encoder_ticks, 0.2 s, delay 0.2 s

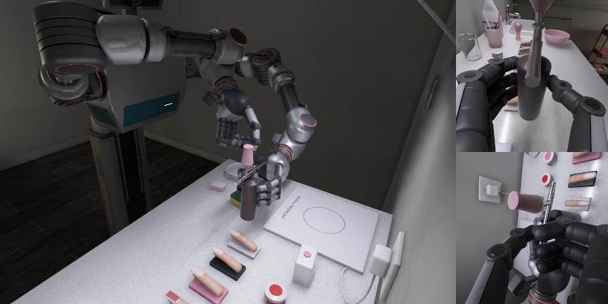R joints 115 25 -102 103 -116 95 71, 623 -156 1108, 67 -35 -65, -73 -19 -66, 0, tips 0 0 145, 23 11 108, 0 12 108, -23 11 108. L joints 97 5 -122 61 -144 -42 -24, 641 -167 1004, 0 -99 -16, -100 0 1, 34, tips 0 27 144, 23 -24 147, 0 -25 147, -23 -25 147. Torso joints 667. Camera 895 -662 1377, -49 75 -44, 83 56 3
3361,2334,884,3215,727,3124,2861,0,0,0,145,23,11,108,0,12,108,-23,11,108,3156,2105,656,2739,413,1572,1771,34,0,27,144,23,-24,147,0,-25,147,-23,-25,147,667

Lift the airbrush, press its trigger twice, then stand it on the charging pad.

3341,2338,872,3200,704,3103,2855,0,0,0,145,23,11,109,0,11,108,-23,11,109,3157,2106,656,2741,414,1573,1770,19,0,5,137,23,-13,143,0,-13,144,-23,-13,144,667
